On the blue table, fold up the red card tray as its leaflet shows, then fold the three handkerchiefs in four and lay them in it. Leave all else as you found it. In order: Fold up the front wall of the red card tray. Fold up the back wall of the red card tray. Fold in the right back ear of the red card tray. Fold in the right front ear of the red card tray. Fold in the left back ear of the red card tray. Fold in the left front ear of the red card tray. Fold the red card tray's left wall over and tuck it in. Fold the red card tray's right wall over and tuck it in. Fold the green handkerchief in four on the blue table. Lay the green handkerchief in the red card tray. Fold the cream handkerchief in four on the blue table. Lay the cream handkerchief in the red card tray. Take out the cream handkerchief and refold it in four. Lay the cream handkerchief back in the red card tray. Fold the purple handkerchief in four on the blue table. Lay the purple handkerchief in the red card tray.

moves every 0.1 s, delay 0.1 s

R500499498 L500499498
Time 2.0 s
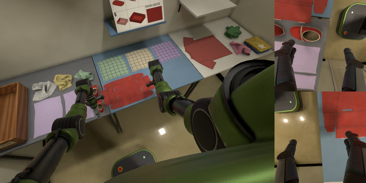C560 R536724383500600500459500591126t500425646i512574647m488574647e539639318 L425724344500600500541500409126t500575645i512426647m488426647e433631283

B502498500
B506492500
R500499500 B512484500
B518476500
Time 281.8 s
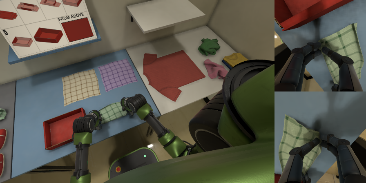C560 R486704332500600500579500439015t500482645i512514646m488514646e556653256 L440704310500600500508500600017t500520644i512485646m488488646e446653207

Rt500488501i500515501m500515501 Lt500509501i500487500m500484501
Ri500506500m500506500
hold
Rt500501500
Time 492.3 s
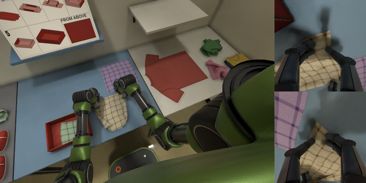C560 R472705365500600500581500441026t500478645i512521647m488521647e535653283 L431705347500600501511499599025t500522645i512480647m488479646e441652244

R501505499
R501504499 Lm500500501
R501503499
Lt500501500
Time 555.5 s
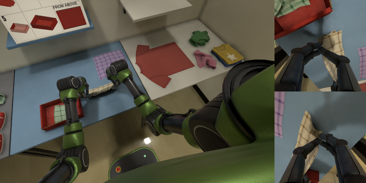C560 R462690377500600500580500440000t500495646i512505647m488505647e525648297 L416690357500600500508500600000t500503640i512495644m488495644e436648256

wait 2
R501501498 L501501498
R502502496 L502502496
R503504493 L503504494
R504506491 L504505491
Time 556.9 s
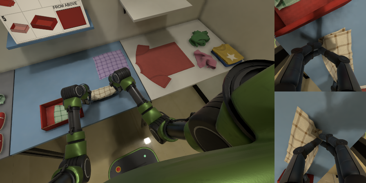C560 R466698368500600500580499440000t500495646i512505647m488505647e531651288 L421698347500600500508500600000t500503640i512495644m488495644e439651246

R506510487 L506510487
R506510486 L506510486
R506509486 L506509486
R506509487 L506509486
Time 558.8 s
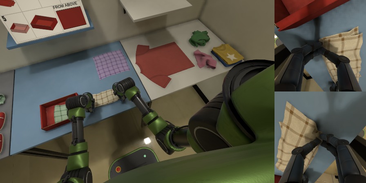C560 R471705358500600500580499440000t500492644i512508645m488507646e537654278 L425705339500600500508500600000t500503640i512495644m488495644e442654237

R502494498t500490501i500509501m500510501
R501493498t500497500i500503500m500504500
R500489499
R500487501
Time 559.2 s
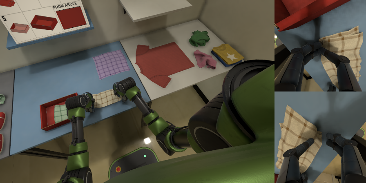C560 R472703357500600500580499440031t500475645i512524647m488523647e538654278 L425705339500600500508500600000t500503640i512495644m488495644e442654237

R498486505500500499500
R498488509499500498500
R496491515498500496500
R495494518497500496500
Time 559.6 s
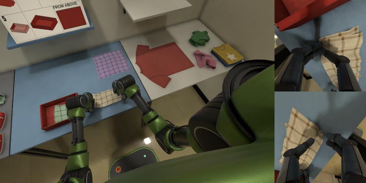C560 R471698360502600499580498440031t500475645i512524647m488523647e535653282 L425705339500600500508500600000t500503640i512495644m488495644e441654237

R494496521496500495500
R494497521496500495500
R494497521496500495500
R493498521497500495500
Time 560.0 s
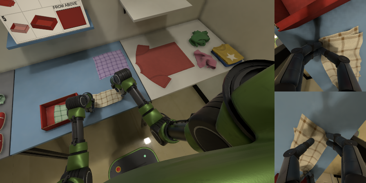C560 R470697367508600494580490440031t500475645i512524647m488523647e529650291 L425705339500600500508500600000t500503640i512495644m488495644e442654236

R493500520496500494500
R492503520495500493500
R492504518495500493500
R492504516496500494500
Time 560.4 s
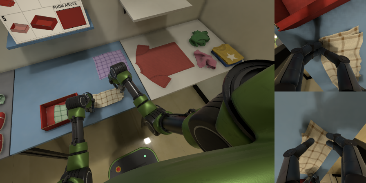C560 R467698374515598489579481441031t500475645i512524647m488523647e521645301 L425705338500600500508500600000t500503640i512495644m488495644e442654236

R494503512497500495500
R496502508498500497500
hold
hold
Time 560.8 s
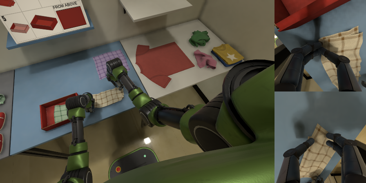C560 R465699378521597485577474442031t500475645i512524647m488523647e518642306 L425705338500600500508500600000t500503640i512495644m488495644e442654236

R500499500500500500500
hold
hold
R500500499499500499500
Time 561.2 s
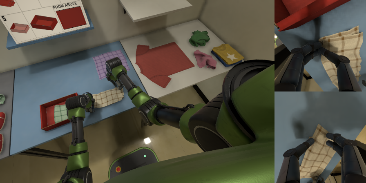C560 R465699378521596484577474442031t500475645i512524647m488523647e517641307 L425705338500600500508500600000t500503640i512495644m488495644e442654236

R500501500
R499503500498500498500
R498504501498500497500
R497504501498500496500
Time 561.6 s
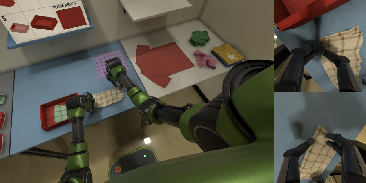C560 R465700379523596483577471443031t500475645i512524647m488523647e516641308 L425705338500600500508500600000t500503640i512495644m488495644e442654236

R497505501498500497500
R498505500
R499504500499500499500
R500503499
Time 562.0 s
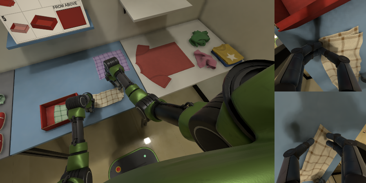C560 R464702379526594480576467443031t500475645i512524647m488523647e514638310 L425705338500600500508500600000t500503640i512495644m488495644e442654236

hold
R501500499
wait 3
R500500499
R500501499
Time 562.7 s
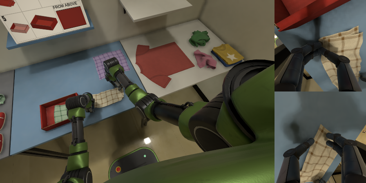C560 R464703379527594480575467443031t500475645i512524647m488523647e514638311 L425705338500600500508500600000t500503640i512495644m488495644e442654236

hold
R501501499
R501501499
hold
R501501499
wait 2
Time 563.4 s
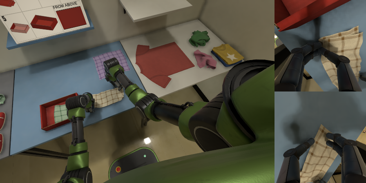C560 R464703379526594480576467443030t500477645i512524647m488523647e514638311 L425705338500600500508500600000t500503640i512495644m488495644e442654236

hold
Rt500499501
hold
R502501499
R504501500
R506501501t500498501
R508501502
R509501502
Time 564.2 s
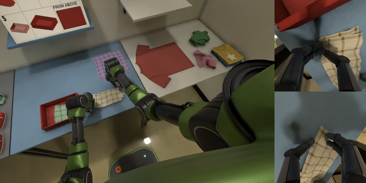C560 R464703380526594480576467443029t500477645i512524647m488523647e514638311 L425705338500600500508500600000t500503640i512495644m488495644e442654236

R510501502
R509501502
R508501502t500497501
R506501501
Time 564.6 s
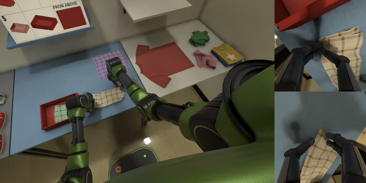C560 R467703381526595480576467443029t500477646i512524647m488523647e515639311 L425705338500600500508500600000t500503640i512495644m488495644e442654236

Rt500497500
hold
hold
R502501499
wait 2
R502501499
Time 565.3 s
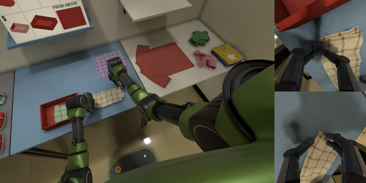C560 R468703381526594480576467443030t500476645i512524647m488523647e516639311 L425705338500600500508500600000t500503640i512495644m488495644e442654236

R503501500
R504501500t500498501
R506501501
R508501501
R509501502
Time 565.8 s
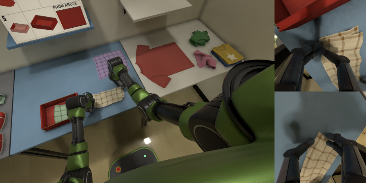C560 R469703382526595481576467443030t500476645i512524647m488523647e516639311 L425705338500600500508500600000t500503640i512495644m488495644e442654236

R509501502
R509501502
R508501501
R506501501
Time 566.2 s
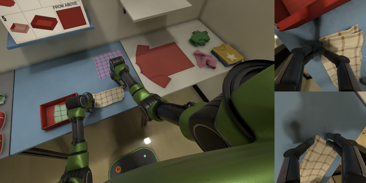C560 R472703383526595480576467443030t500476645i512524647m488523647e517639311 L425705338500600500508500600000t500503640i512495644m488495644e442654236

R505501500t500498501
hold
hold
hold
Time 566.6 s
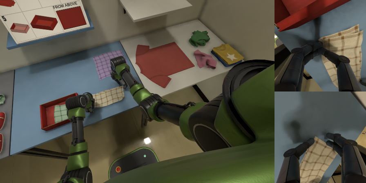C560 R473703383526595481576467443031t500476646i512524647m488523647e518640311 L425705339500600500508500600000t500503640i512495644m488495644e442654237

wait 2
L501499498t500486493m500513494
L500499496t500495497i500505497m500505497
L500499495t500511503i500491501m500492501
L500498495t500520505i500483503m500483503
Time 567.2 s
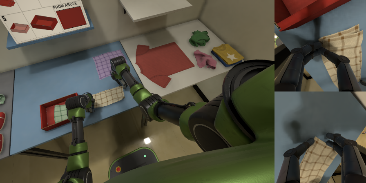C560 R473703383526595481576467443031t500476646i512524647m488523647e518640311 L425705338500600500508500600000t500503641i512495644m488494644e442654236

L500497496t500522505i500482503m500482503
L500495496t500514503i500488502m500488502
L500494497t500505500
L501492498t500501500i500499500m500499500
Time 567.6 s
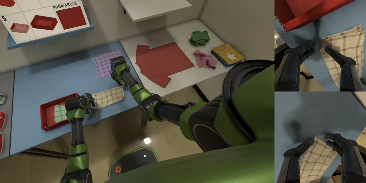C560 R473703383526595481576467443031t500476646i512524647m488523647e518640311 L425704337500600500508500600028t500523645i512478647m488478647e442654235

L501489499
Rt500499500 L500486501
L499486506498500500500
L499489512495500501500
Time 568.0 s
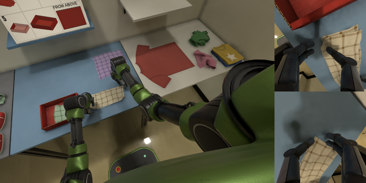C560 R473703383526595481576467443031t500476646i512524647m488523647e518640311 L424700337500600500508500600031t500524645i512477647m488477647e442654236

L498492519493500501500
L498495522492500501500
L497496524491500501500
L497497523491500501500
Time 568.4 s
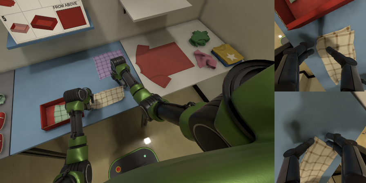C560 R473703383526595480576467443030t500476645i512524647m488523647e518640311 L424697343499600492508508599031t500524645i512477647m488477647e440651248

Rt500499501 L496499524490500501500
L495501523490500501500
L494503523489500501500
L494504522488500501500
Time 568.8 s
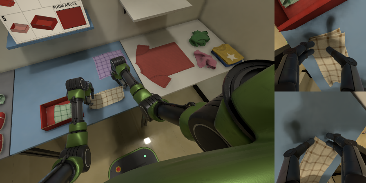C560 R473703383526595481576467443030t500476646i512524647m488523647e518640311 L422697350498598481508519598031t500524645i512477647m488477647e438647259

L495506517490500501500
L497508512493500501500
L499509506
L500507502499500500500
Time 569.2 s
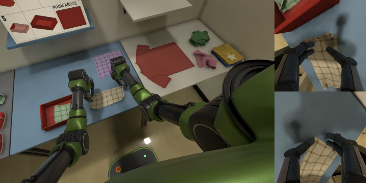C560 R473703383526595481576467443030t500476646i512524647m488523647e518640310 L420700356497595468508532595031t500524645i512477647m488477647e436640272

L500505499
hold
Rt500498500
hold
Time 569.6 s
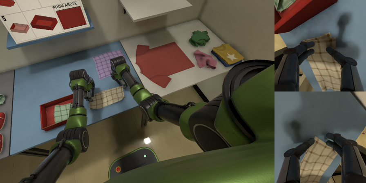C560 R473703383526595481576467443030t500476646i512524647m488523647e518640311 L420702357497594467508533594031t500524645i512477647m488477647e436639273

hold
L501500499
L501502499
hold
L500502499
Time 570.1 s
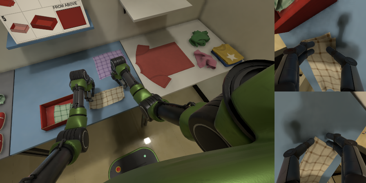C560 R473703383526595480576467443030t500476645i512524647m488523647e518640311 L420703357497595467508533594031t500524645i512477647m488477647e436639273

L500501500
L500501500
hold
hold
L500500499
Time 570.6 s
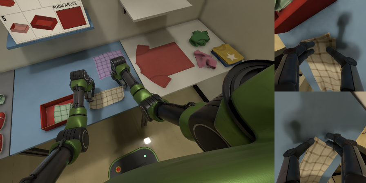C560 R473703383526595480576467443030t500476645i512524647m488523647e518640311 L420703357497595467508533594030t500524645i512477647m488477647e436639273

L499500498
Rt500499501
L497500497
L496500497
L495500496
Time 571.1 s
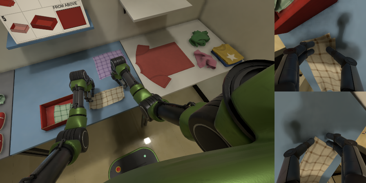C560 R473703383526595481576467443030t500476646i512524647m488523647e518640311 L419703357497595468508532594030t500524645i512477647m488477647e435639273

L494500496
L494500496
L495500496
L496501496
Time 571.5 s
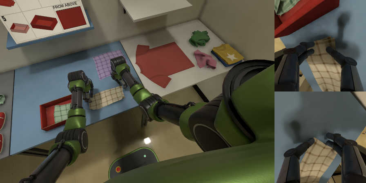C560 R473703383526595481576467443030t500476646i512524647m488523647e518640311 L417703356497595468508532594030t500524645i512477647m488477647e435640272

L497501497
hold
L499500498
Lt500501501
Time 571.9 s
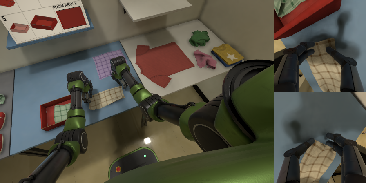C560 R473703383526595481576467443030t500476646i512524647m488523647e518640311 L416703355498595468508532594030t500524645i512477647m488477647e434640272

Rt500498500
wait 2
R501497499 L501497499
R501493499 L501492499
R500487500t500499500 L501485499
R499483499t500501500 L501480499
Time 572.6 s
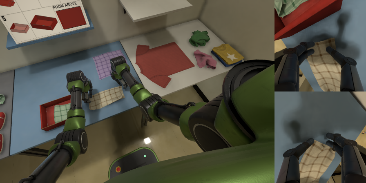C560 R473703383526594480576467443032t500475646i512524647m488523647e518640310 L416702355498595467508533594030t500524646i512477647m488477647e434640271

R499486499 L501483499
Lt500500499
Rt500501500
hold
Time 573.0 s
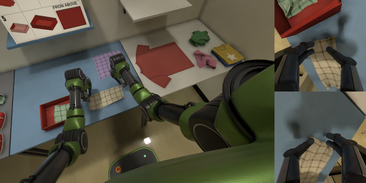C560 R473698383526594480576467443031t500475646i512524647m488523647e518640311 L417697355497595468508533594031t500524646i512477647m488477647e434640271

hold
R497496496501494502500t500496500i500504500m500504500 L500488496505502499500t500496500i500504500m500505500
R493492492503488505500t500487500i500512500m500513500 L498477493510504499500i500505500
R490491488503484507500 L495471489513506499500t500496500i500505500m500506500
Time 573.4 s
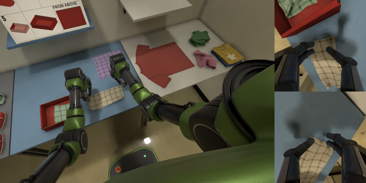C560 R472698382526595482578468446034t500474646i512525647m488525647e518640309 L417695354498595470509530595027t500523645i512479647m488479647e435642268

R489492487503484508500 L492473487512506499500t500496500i500505500m500505500
R489493487503484507500 L484481485510506498500t500496500i500504500
R488494488503483507500 L478489484509505498500t500498499i500502499m500503499
R488495488503483507500 L473495483508505498500t500492498i500506498m500507498
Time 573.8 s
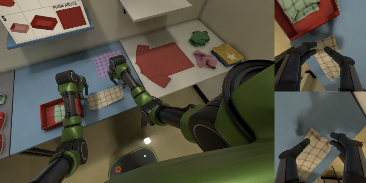C560 R468695379520597490590477462055t500463646i512535647m488535647e520643305 L413687351497599485516515597017t500518645i512484647m488484647e434646260

R488496488503483507500 L472497482507505499500t500499500i500501500m500502500
R487497486502483507500 L471497481507505499500t500496499i500504499m500504499
R485499485501483506500 L471497481507505499500t500502501i500498501m500497501
R484500485500482506500 L471500481506505499500
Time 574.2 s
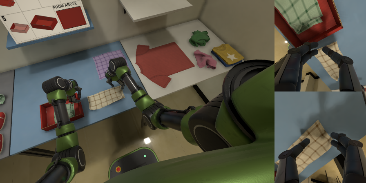C560 R463694374514599497597486481055t500463646i512535647m488536647e522645301 L403686345499600494522506597009t500514644i512487646m488488646e432649252

R483501485500482505500 L471502482505505499500
R483501485499482505500 L472506483503505499500t500501501
R483501485499482505500 L472508484501505499500
R483501486499482505500 L473510484500505500500
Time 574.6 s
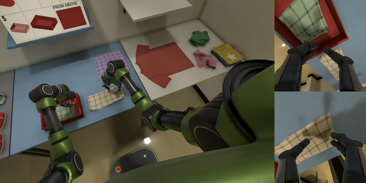C560 R457695370508600499600492503055t500463646i512535647m488536647e521645301 L393687339500600500528500596014t500516645i512485646m488486647e429650249

R483501486500482505500 L473511484500505500500
R483503485500483505500 L476514486500504500500
R483506486500483504500 L479517488500503500500
R484510487499484503500 L484520491
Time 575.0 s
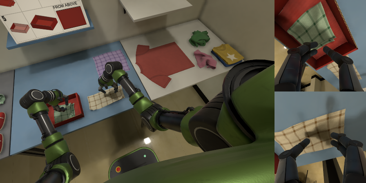C560 R451695365503600500598497522055t500463646i512535647m488536647e520645301 L384691335500600500533500594014t500516646i512485646m488486647e427649248

R485512489499486502500 L488521493
R489512492499489501500 L492518495
R492509494500493500500 L496514497
R496505497500496500500 L498508498
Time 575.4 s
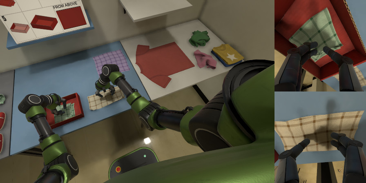C560 R446700361501600499592500540055t500463646i512535647m488536647e517643302 L379699332500600499535500594014t500516646i512485646m488486647e426649247

R499502498
hold
hold
hold
hold
